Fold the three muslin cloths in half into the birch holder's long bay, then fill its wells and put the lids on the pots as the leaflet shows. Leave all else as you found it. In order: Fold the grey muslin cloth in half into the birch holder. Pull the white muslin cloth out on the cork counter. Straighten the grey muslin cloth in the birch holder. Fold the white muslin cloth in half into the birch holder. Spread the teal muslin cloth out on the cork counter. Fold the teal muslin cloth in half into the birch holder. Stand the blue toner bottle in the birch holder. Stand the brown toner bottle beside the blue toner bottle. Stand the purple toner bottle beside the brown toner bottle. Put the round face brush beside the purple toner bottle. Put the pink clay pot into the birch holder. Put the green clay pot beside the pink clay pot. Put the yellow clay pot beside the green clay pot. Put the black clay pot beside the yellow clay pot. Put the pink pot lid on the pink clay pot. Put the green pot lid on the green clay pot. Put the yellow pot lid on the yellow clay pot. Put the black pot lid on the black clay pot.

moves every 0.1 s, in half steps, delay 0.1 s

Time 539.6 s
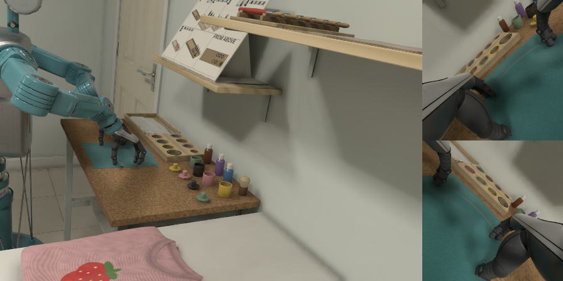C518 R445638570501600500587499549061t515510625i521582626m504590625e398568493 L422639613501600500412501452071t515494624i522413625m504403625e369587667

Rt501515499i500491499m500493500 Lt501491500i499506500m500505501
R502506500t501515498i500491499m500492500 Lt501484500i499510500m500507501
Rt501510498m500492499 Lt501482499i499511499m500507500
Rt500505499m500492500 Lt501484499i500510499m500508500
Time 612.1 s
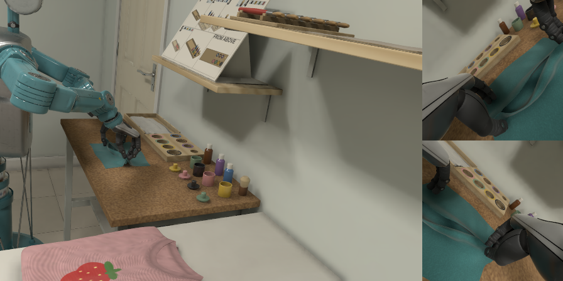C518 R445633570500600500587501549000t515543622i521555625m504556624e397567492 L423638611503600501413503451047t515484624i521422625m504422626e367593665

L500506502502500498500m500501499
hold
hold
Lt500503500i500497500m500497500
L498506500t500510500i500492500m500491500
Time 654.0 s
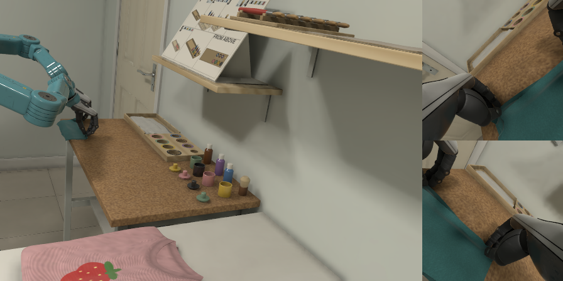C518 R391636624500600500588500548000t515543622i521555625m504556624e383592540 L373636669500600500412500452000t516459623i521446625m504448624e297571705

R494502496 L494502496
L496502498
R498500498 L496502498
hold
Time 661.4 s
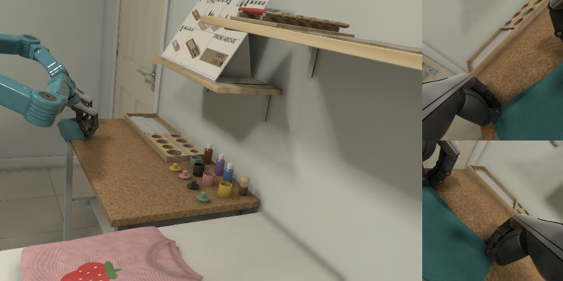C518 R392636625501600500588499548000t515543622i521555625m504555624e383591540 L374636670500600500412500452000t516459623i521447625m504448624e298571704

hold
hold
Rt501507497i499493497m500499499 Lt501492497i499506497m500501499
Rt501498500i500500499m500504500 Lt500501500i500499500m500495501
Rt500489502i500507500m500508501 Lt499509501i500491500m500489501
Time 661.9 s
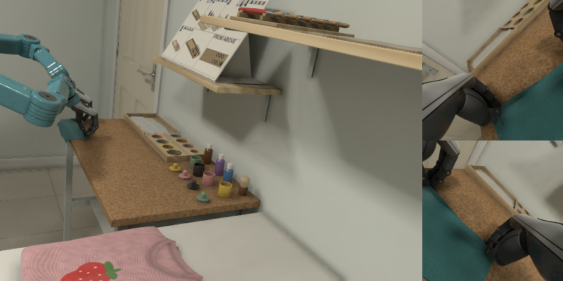C518 R392636625501600500588499548000t515542622i521555625m504556624e383592540 L374636670500600500412500452000t516459622i521446624m504447624e298571704

Rt500487502i500509500m500508501 Lt499512502i500489501m500488501
Rt500488502i500509501m500506501 Lt499511502
Rt500494501
Lt500502500
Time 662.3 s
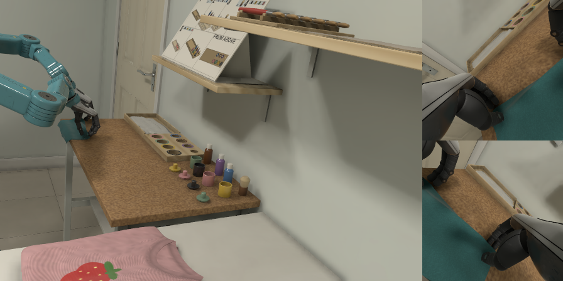C518 R392636625501600500588499548019t515530624i521564625m504564625e383592540 L374636670500600500412500452019t515470624i521436625m504436625e298571704

hold
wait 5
R500496500 L500496500
R502492502 L500492500
R502486502502500500500 L502486502500498498500
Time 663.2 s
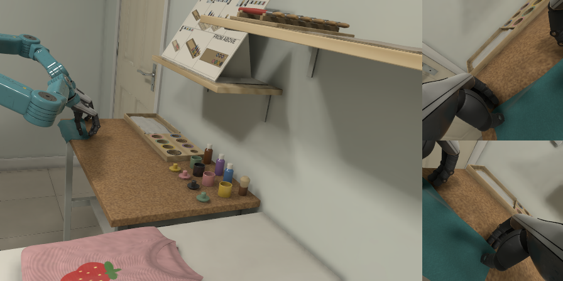C518 R392636625501600500588499548021t515529625i521565625m504565625e383591540 L374636670500600500412500452021t515471624i521435625m504435625e298570704

R504482502 L504484502
R504478502502500498500 L504478502502500498500
R506476502 L504476502502500498500
R504478502 L504476504502500496500
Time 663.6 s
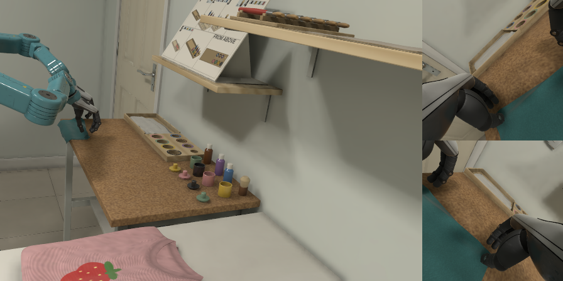C518 R393632625501600501588498548021t515529625i521565625m504565625e383590540 L375632670501600500413501451021t515471624i521435625m504435625e298569705

R504480502502500498500 L502480502
R502486502e504486500 L502486502
R502490502e504488500 L502490502
hold
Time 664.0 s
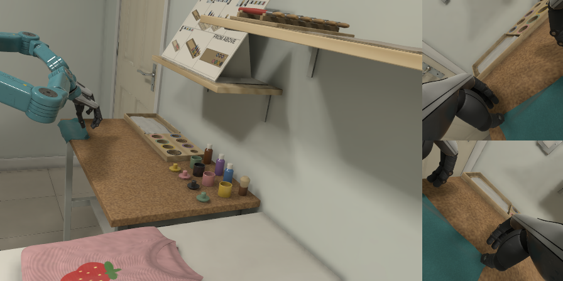C518 R394628626503600502588497548021t515529625i521565625m504565625e384587540 L375628670503600501413503451021t515471624i521435625m504435625e297567705

R502498500
hold
hold
hold
R496498498500500498500t500495500i500505500m500505500 L494498496502500496500t500506500i500494500m500494500
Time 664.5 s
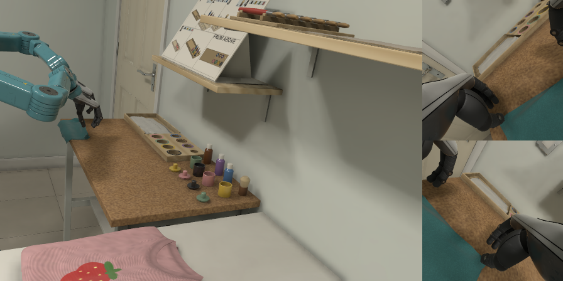C518 R394627626503600502588497548021t515529625i521565625m504565625e384587540 L375628670503600501413503451021t515471624i521435625m504435625e297567705

R490496495502498496500t500489500i500511500m500511500 L485494491504500494500t500511500i500489500m500488500
R483494491503498492500t500485500i500515500m500515500 L475492488505500492500t500516500i500484500m500484500
R479492488505500490500t500484500i500516500m500516500 L469490484505500490500t500516500i500485500m500485500
R475488486507500487500 L462488479507500487500i500490500m500490500e490496507
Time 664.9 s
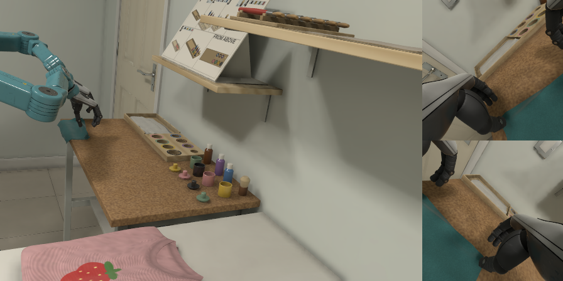C518 R392627625506600503587493549040t515519625i521575625m504575625e384588539 L373626669507600504413508451041t515481624i521425625m504424625e296567706

R471488484509500485500 L454486475509500483500i500495500e490496507
R464486481509500483500 L452486474511500481500
R460488479509500481500 L450488472511500483500
R456492477508500479500 L450494472511500483500
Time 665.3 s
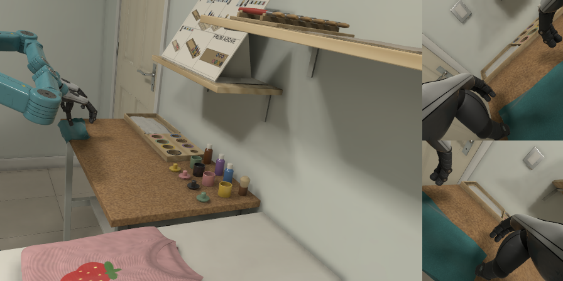C518 R386624621516598510586481548062t515509625i521585625m504585625e384589537 L364623664519598510415521452062t515492624i521415625m504415625e294567708

R454498475510500479500e494514496 L452500474511500481500
R454508473510500479500e492520499 L452510474511500481500
R454518473510500479500e490528501 L452518474511500481500
R456528477511500481500e486534503 L456528475511500481500
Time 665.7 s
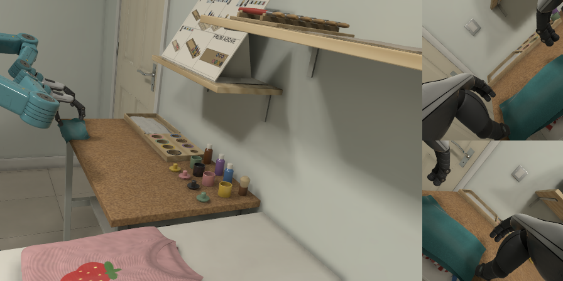C518 R378623616531593517581464546062t515508625i521585625m504585625e383592535 L354623659532593517419537455062t515492624i521415625m504415625e295572707

R460532479511500483500 L460534479511500483500
R466530480509500485500 L466532480509500485500
R471526484507500487500 L473528482507502487500
R479520490503500490500 L481520481503502492500e477576492
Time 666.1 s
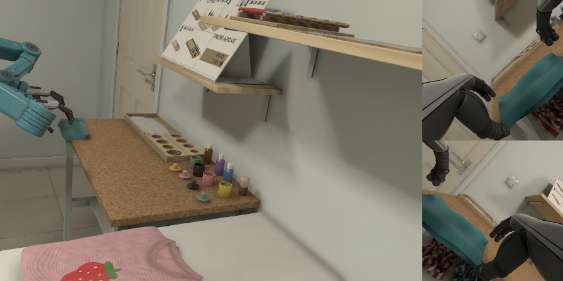C518 R370629612543587524576451542062t515508625i521585625m504585625e379600535 L346629654544587524424550458062t515492624i521415625m504415625e299581702

R485514493504500494500 L485514491504500494500e436606501
R492508497502500496500e492516497 L490508503e442578502
Le474530502
hold
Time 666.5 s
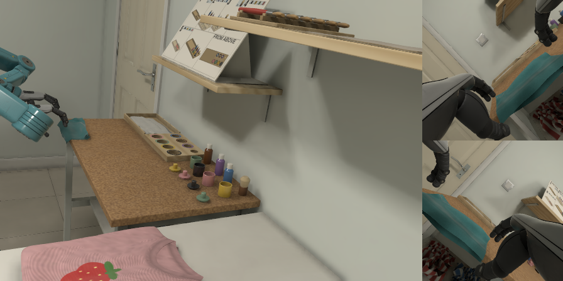C518 R366632610548584527573445541062t515508625i521585625m504585625e377605535 L343632652548584526427555460062t515492624i521415625m504415625e290598701

L502500502500500500500
hold
hold
hold
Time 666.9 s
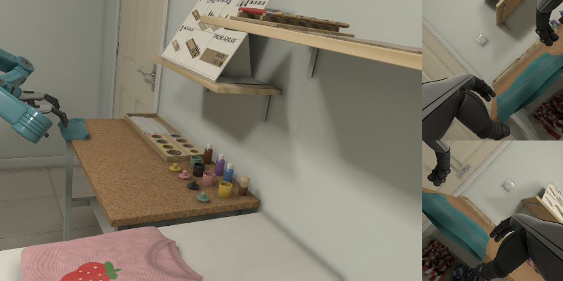C518 R366632610548584527573445541062t515508625i521585625m504585625e377605536 L343632652548584526427555460062t515492624i521415625m504415625e290598701

R502502500
hold
R502500500
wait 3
R502504502t500494500i500506500m500506500 L502504500502500498500t500505500i500495500m500495500
R504508504502500498500t500489500i500510500m500511500e491510493 L504508502t500510500i500489500m500489500e490512497
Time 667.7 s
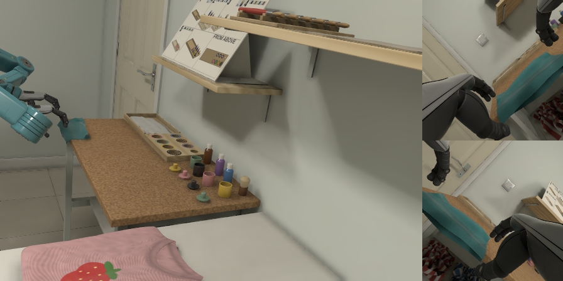C518 R367632610548584527573445541062t515508625i521585625m504585625e377604535 L343632653548584526427555460062t515492624i521415625m504415625e290598701

R506510506504500494500i500509500e487518489 L508512503502500496500e484518497
R509514507504500494500m500505500e487518489 L511514507504500494500m500494500e482520497
R513518509505502492500e487518491 L513518509505500492500e480524498
R515522511505502490500e487518491 L515522509505500490500e476528496
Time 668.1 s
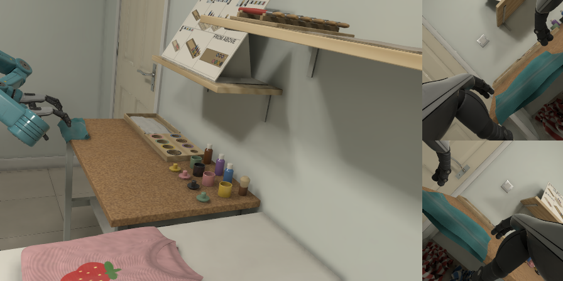C518 R368634611550582528571442540083t515498625i521595625m504596625e375607534 L345634653551582528428558461082t515501624i521404626m504404625e287601701

R513522511505500490500e485518491 L515524509505500488500e473530494
R515522511505500490500e487516493 L517522509505500490500e475528494
R517520511505500490500 L519520511505500490500
R519518513505500492500 L521518512505500492500
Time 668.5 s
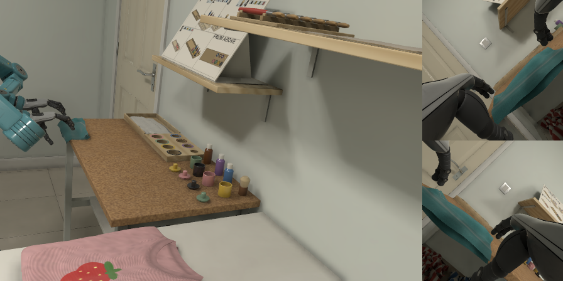C518 R371638614557577531567436537083t515497625i521595625m504596625e372611532 L348639655556576531433564463083t515502624i521404626m504404625e282607700

R521512514506500494500 L521514512504500494500
R523508512504500496500 L523508512502500496500
R525504514 L525502514502500496500
R527502514502500498500 L525500514502500496500
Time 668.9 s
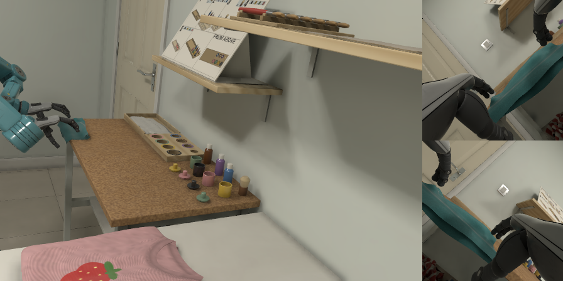C518 R376641617560573533564431535083t515497625i521595625m504596625e372612532 L353641658560573534436569465083t515502624i521404626m504404625e282608700

R523500512 L523502512
R519500509502500498500 L519502511
R515500507 L515500509502500498500
R510500505500500498500 L510498505
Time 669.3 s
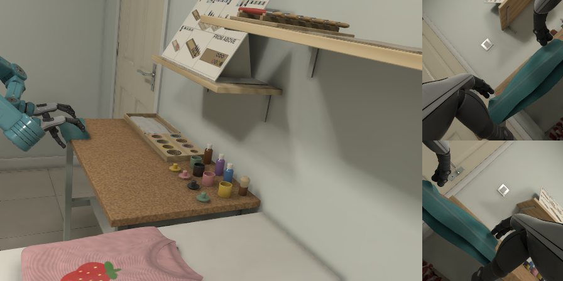C518 R381641619561571534563430534083t515497625i521595625m504596625e373611533 L358642661561571534438570465083t515502624i521404626m504404625e282607700

Re504492504
hold
hold
L500502500
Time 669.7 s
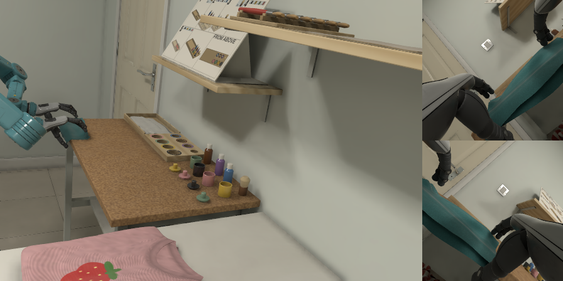C518 R382641620562571534562429534083t515497625i521595625m504596625e373610533 L359641662562570535438571466083t515502624i521404626m504404625e283606700

hold
hold
R500498500 L500496500
R500494500 L500492500e506492504
R500490500 L500490502
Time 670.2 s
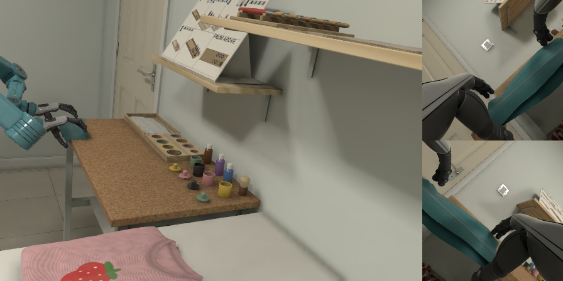C518 R382641620562571534562429534083t515497625i521595625m504596625e373610533 L359641662562570535438571466083t515502624i521404626m504404625e283606700

R498488500500498500500 L498490500498500500500
R498486498 L496486498
R496486496 L496484496
R494486496 L496486496
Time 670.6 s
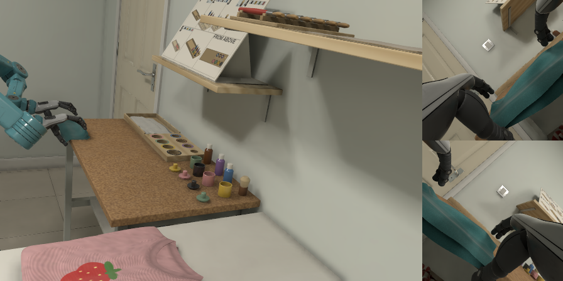C518 R382639620562571534562429535083t515497625i521595625m504596625e374609533 L359638661562571534438571465083t515502624i521404626m504404625e283605701

R494486498 L494486498
R496484498 L496484498
R498484498 L498484498
R502484500 L500484500
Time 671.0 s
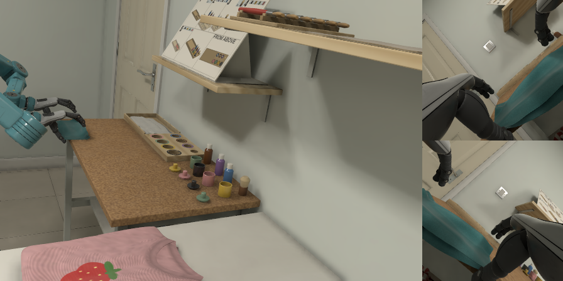C518 R381635619562571534562429535083t515497625i521595625m504596625e374608532 L358635661562571534438571465083t515502624i521404626m504404625e283604701

R502486502 L502486502
R504488502 L504488502
R504492502 L504492502
R504494502 L504494502
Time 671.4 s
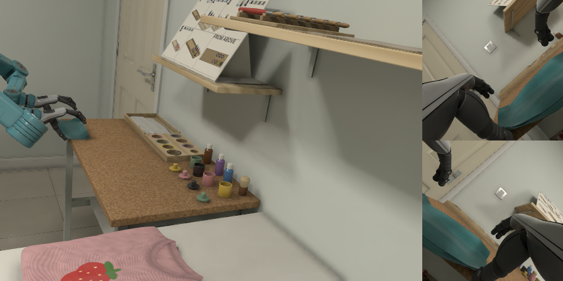C518 R381632619562571534562429535083t515497625i521595625m504596625e375607532 L358632661562571534438571465083t515502624i521404626m504404625e283603702

R502496502
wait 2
Rt500501500i500497500m500497500 Lt500497500i500502500m500503500
R498502500t500504500i500495500m500495500 L498502498t500494500i500504500m500505500
R498504498m500495500e502498504 Li500504500m500505500
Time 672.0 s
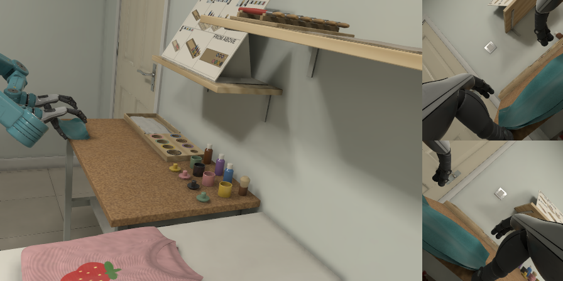C518 R382632620562571534562429535083t515497625i521595625m504595625e375607532 L359632661562571534438571465082t515501624i521404626m504404625e283603702

R498504498t500503500i500495500m500495500 L498504498t500495500i500504500m500505500
R498502498t500503500i500495500m500495500 Lt500495500i500504500m500505500
R498504498t500503500i500495500m500495500 L498504498t500495500i500504500m500505500e504496500
R498504498t500503500i500495500m500495500 L496504498t500495500i500504500m500505500
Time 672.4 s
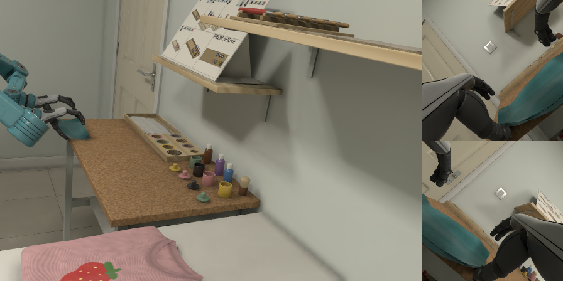C518 R381633619562571534562429535072t515502625i521588625m504589625e375607533 L358633661562571534438571465069t515495624i521410626m504411625e283603702

R498504500t500503500i500495500m500495500 Lt500495500i500504500m500505500
R498504500t500503500i500495500m500495500 L498502500t500495500i500504500m500505500
R498502498t500503500i500495500m500495500 L498502498t500496500i500505500m500505500
R498502498t500503500i500495500m500495500 L498504498t500496500i500505500m500505500
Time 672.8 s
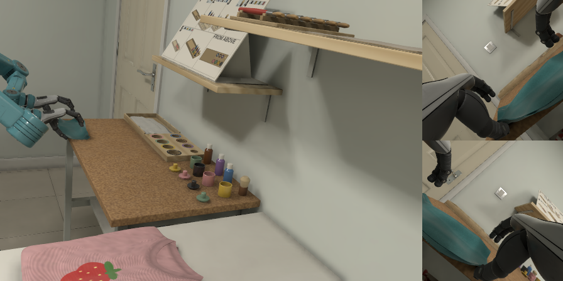C518 R381633619562571534562429535062t515505625i521582625m504583625e375607533 L358633661562571534438571465058t515489624i521415625m504417625e284603702

R498504498t500503500i500495500m500495500 L498504498t500496500i500505500m500505500
R498504498t500503500i500495500m500495500 L498504498t500496500i500505500m500505500
R496504498t500504500i500495500m500495500 L496502498t500496500i500505500m500505500
Rt500504500i500495500m500495500 L496502500t500496500i500505500m500505500
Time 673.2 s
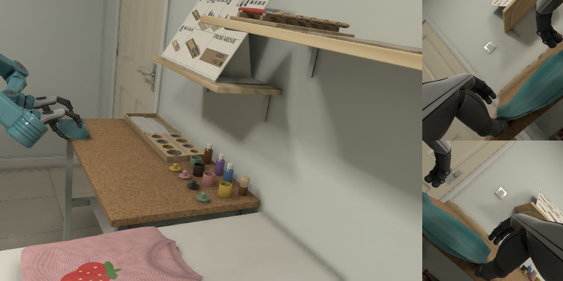C518 R380634619562571534562429535052t515509625i521575625m504576625e374608532 L357634660562571534438571465046t515484624i521422626m504424625e283604701

R498502500t500504500i500495500m500495500 L498504500t500496500i500505500m500505500
R498504500t500505500i500495500m500495500 L498504498t500496500i500505500m500505500
R498504498t500505500i500495500m500495500 L498504498t500496500i500506500m500505500
R498502498t500506500i500495500m500495500 L498502498t500496500i500505500m500505500
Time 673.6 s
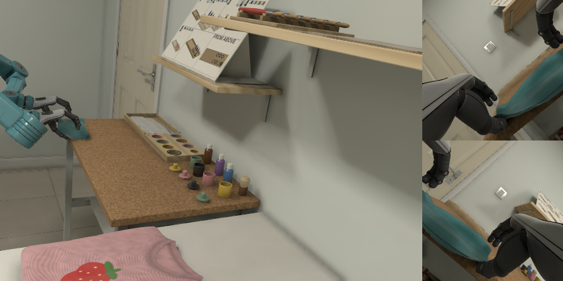C518 R380635619562571534562429535042t515513625i521570625m504570625e374608533 L357634660562571534438571465037t515480624i521427626m504429625e283604701

R498502498t500506500i500495500m500495500 L498502498t500496500i500506500m500505500
R498504500t500506500i500495500m500495500 L498504498t500496500i500506500m500505500
R498504500t500506500i500495500m500495500 L498504498t500496500i500506500m500505500
Rt500507500i500495500m500495500 Lt500496500i500506500m500505500
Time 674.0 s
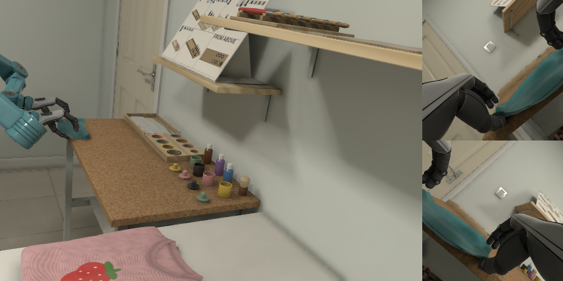C518 R379635618562571534562429535027t515521625i521563626m504563625e374609532 L356635660562571534438571465024t515475624i521435626m504436625e283605701

R498502498t500507500i500494500m500495500 L498502500t500495500i500506500m500505500
R498504498t500507500i500494500m500495500 L498504498t500495500i500506500m500505500
R498504498t500507500i500494500m500495500 L496504498t500495500i500506500m500505500
R498504498t500507500i500494500m500495500 Lt500495500i500506500m500505500
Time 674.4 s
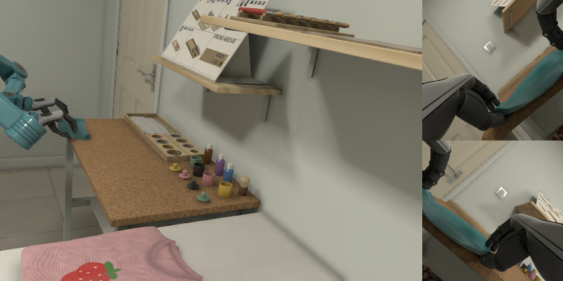C518 R379636618562571534562429535015t515528625i521557626m504558626e374609532 L356636660562571534438571465014t515470624i521441626m504442625e283605701

Rt500507500i500494500m500495500 L498502500t500495500i500506500m500505500
R498502500t500507500i500493499m500494500 Lt500495500i500507499m500505500
Rt500507499m500494499 Lt500495500i500507498m500505500
Rt500507500m500495500 Lt500495500m500505500
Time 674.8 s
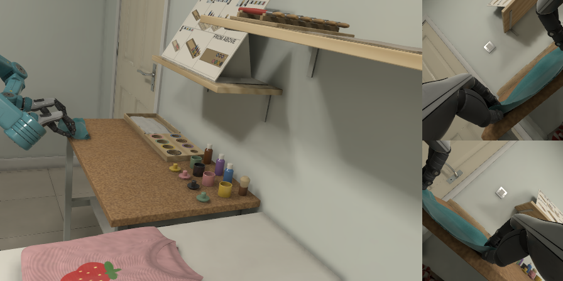C518 R378636618562571534562429535001t515535625i521550626m504552626e373609532 L355636660562571534438571465001t515465624i521448626m504448626e282605701

Rt500505499i500498499m500499499 Lt500494500m500504500
Rt501511497i499493498m500497498 Lt500493499
Rt501517494i499488496m500494497 Li500502500m500502499
Rt502521492i498486494m500492496 Lt501488496i499507498m500505498
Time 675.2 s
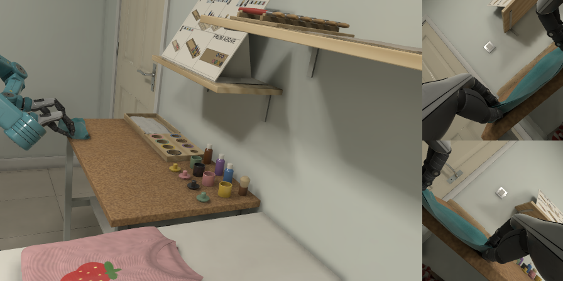C518 R378637618562571534562429535000t515537626i521551626m504550626e373609532 L355636660562571534438571465000t515463626i521450626m504451626e282605701

Lt502482493i499511495m500507496
Lt502480493i498513495m500507496
Rt503519494i502489496m501495498 Lt502480493
Rt503516495i503490496
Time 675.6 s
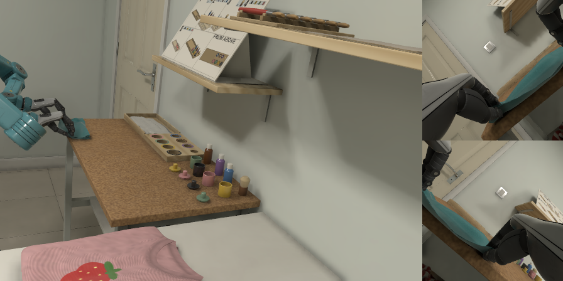C518 R378637618562571534562429535000t513536625i517550625m503548625e373609532 L355636660562571534438571465000t515462625i522450626m504453626e282605701

Rt503511497i503492498m501497499
Rt502512496
Rt502512497
hold
